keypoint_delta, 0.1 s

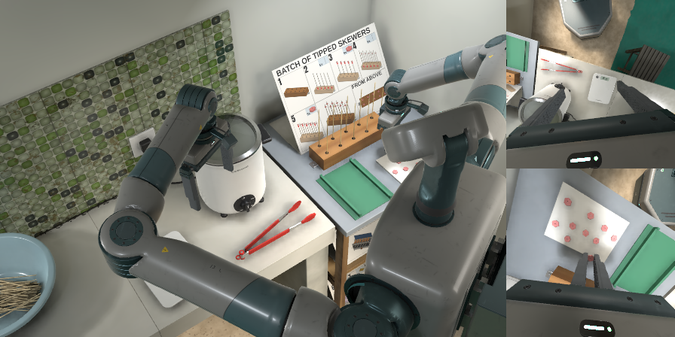R 333 1469 1414, -1 100 -1, -61 -1 -79, 15. L -182 1107 971, 0 100 0, -53 0 -85, 128. Base. Camera 1518, -6 74 68, 100 8 0

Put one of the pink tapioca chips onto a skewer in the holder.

R516455538492500491497498498 L500500500500500500500500500 B500500500
